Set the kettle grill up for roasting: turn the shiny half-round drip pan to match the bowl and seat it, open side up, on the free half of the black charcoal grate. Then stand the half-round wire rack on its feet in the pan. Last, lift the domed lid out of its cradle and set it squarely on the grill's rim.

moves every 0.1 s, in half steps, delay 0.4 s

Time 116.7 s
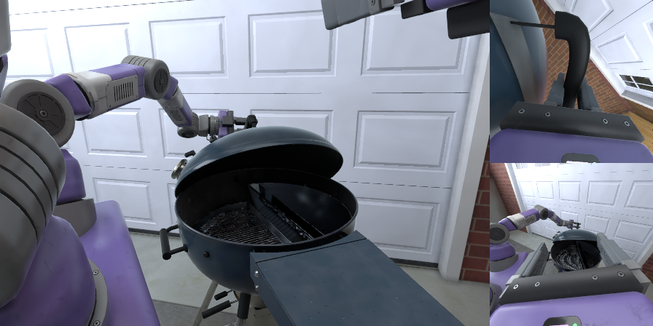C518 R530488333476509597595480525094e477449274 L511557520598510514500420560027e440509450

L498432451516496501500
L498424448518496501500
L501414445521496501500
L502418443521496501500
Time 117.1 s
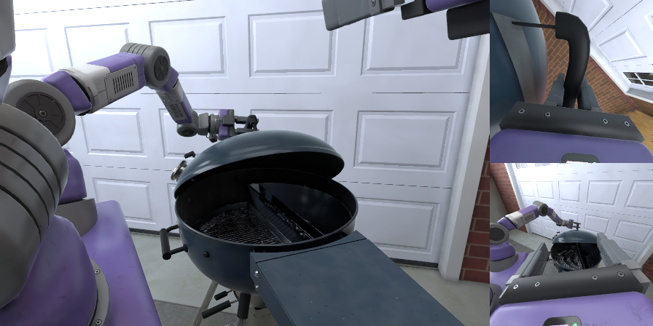C518 R530488334476509597595480526094e477449274 L511554513598512517501415553028e441497447

L502422443521498501500e495428456
L504430442521498501500e492434456
L505436438521498501500
L506448436520500503500
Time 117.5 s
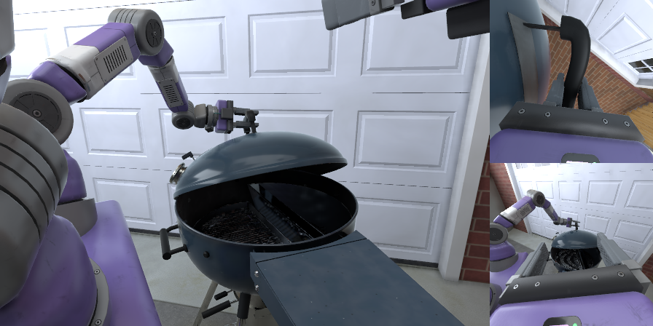C518 R530488334476509597595480526094e477449274 L510544501597514522504408539028e440480439

L506444433520500503500
L508448429518500504500
L508454426518502504500
L508466426520502505500
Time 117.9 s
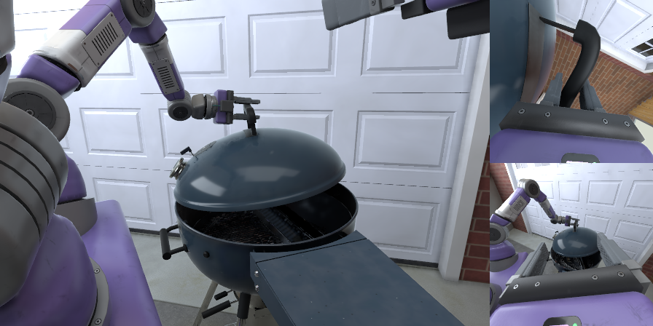C518 R530488334476509597595480526094e477448274 L511535488596513526508402520036e438468430

L511480435518500504500
L509482445517500503500
L502474460514500503500
L498470476513500501500
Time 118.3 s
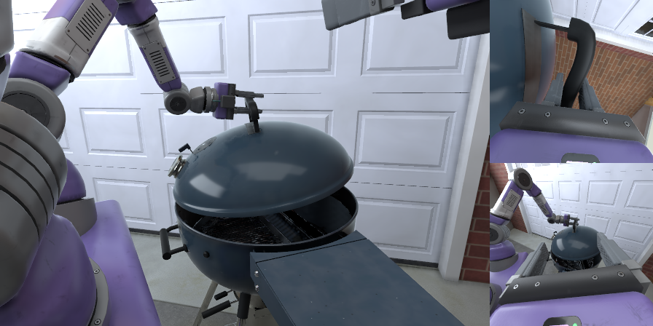C518 R530488334476509597595480525094e477448274 L512530473595513528513401504029e434459422

L500488483506502500500
L500484492
L500480497
hold
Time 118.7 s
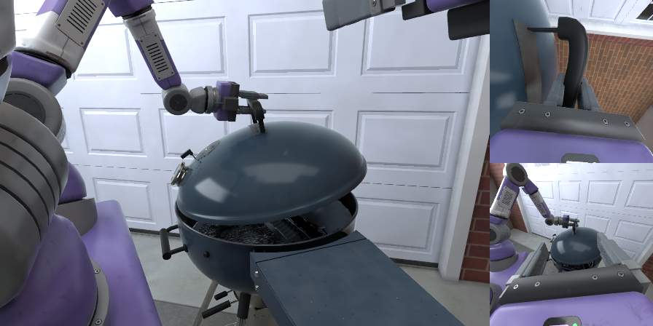C518 R530488334476509597595480526094e477448274 L513528464595513530516402493027e433456418

L496486496
L487496493503500500500
L477506489504502501500
L483514492
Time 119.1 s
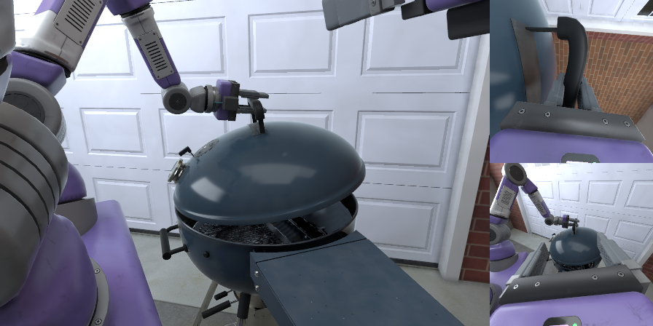C518 R530488334476509597595480525094e477448274 L513528464595513529516402492027e433456418

L497516497
L508514500
L514510500
L516506498
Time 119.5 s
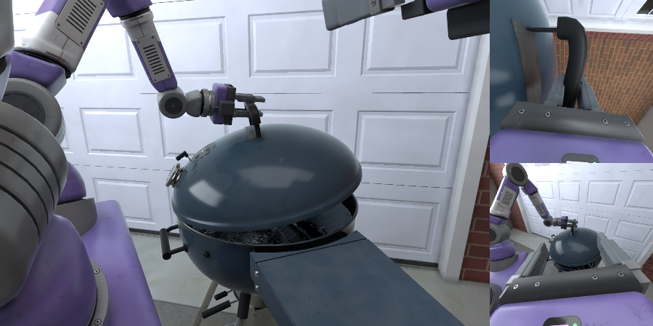C518 R530488334476509597595480525094e477448274 L511532463595513529517402490027e434457420

L516506501
L514506503
L513504504
L514504503
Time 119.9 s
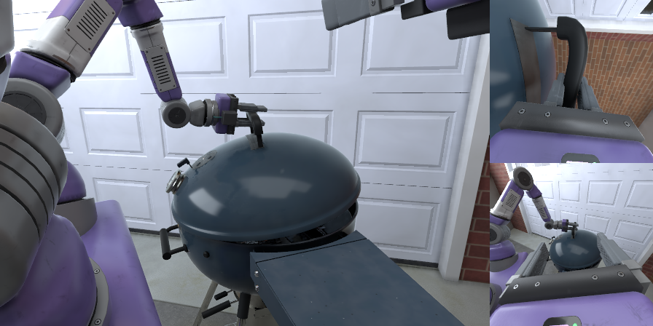C518 R530488334476509597595480525094e477448274 L514538463595513529516402490027e440461422

L514506503
L511506500
L507506498
L503506500
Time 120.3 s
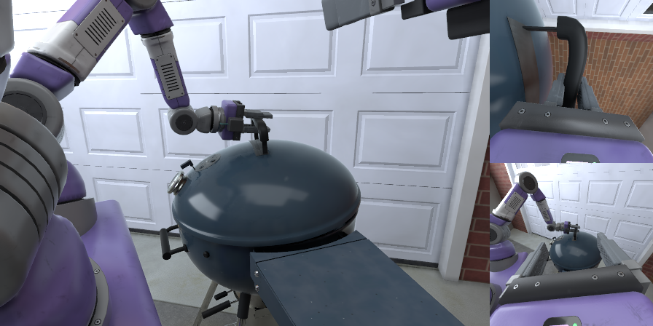C518 R530488334476509597595480525094e477448274 L517543464595514529517402491027e445465424

L500506500
hold
hold
L499510499503500500535
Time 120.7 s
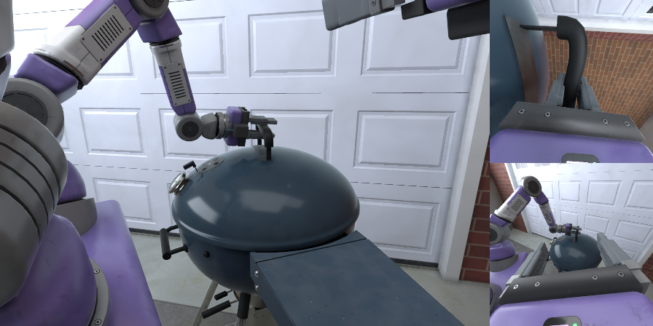C518 R530488334476509597595480525094e477448274 L520546465595513529516402491027e448469425

L500506500501500501500
L500504500
L501500501
L500500500500500500500
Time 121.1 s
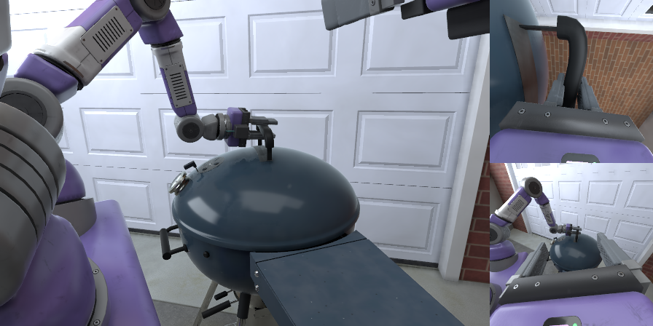C518 R530488333476509597595480525094e477448274 L520546465595512529515402491027e449469426

L496500499
L482498493
L463492489
L449488486
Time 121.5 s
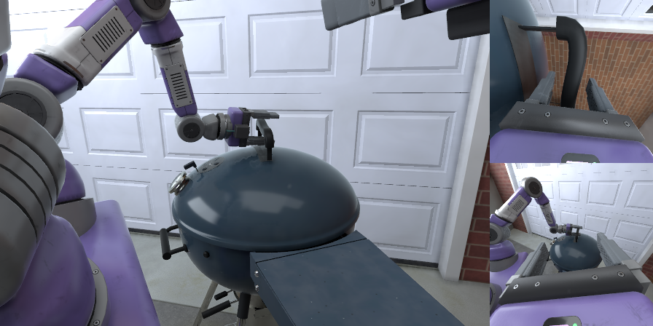C518 R530488333476509597595480525094e477448274 L520546465595512529516402491062e449469425

L443484484
L450466485
L460444486
L470426488
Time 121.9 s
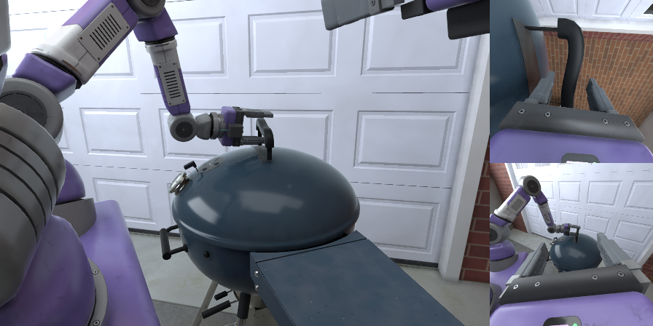C518 R530488333476509597595480525094e477448274 L513544463595512529516402491062e444466425

L477422492
L484436496
L490456499
L496478499
